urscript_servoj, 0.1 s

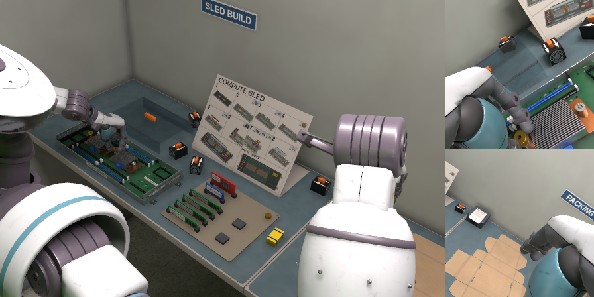R joints 2 81 62 119 90 -103 21, 428 -546 531, 0 0 -100, 100 0 0, 119, tips 21 -14 152, 30 130 154, 6 130 155. L joints 112 82 -122 115 46 -40 56, 601 457 60, 0 1 -100, -100 0 0, 0, tips 7 -45 153, 37 -69 155, 9 -56 92. Torso joints 528. Base. Camera -206 -756 1133, 60 52 -60, 67 -75 2
servoj([0.0412, 1.4096, 1.0832, 2.0769, 1.5754, -1.7968, 0.3702]) # right
rq_move(0) # right
set_thumb([0.021, -0.014, 0.152]) # right
set_index([0.030, 0.130, 0.154]) # right
set_middle([0.006, 0.130, 0.155]) # right
servoj([1.9480, 1.4235, -2.1230, 2.0050, 0.8094, -0.6994, 0.9777]) # left
rq_move(255) # left
set_thumb([0.007, -0.045, 0.153]) # left
set_index([0.037, -0.069, 0.155]) # left
set_middle([0.009, -0.056, 0.092]) # left
set_torso([0.528])
set_base([0.000, 0.000, 0.0000])

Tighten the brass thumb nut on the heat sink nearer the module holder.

servoj([1.9472, 1.4225, -2.1231, 2.0028, 0.8080, -0.6968, 0.9783]) # left
set_thumb([0.004, -0.043, 0.153]) # left
set_index([0.040, -0.073, 0.155]) # left
set_middle([0.009, -0.056, 0.091]) # left
set_base([0.000, 0.000, -0.0004])
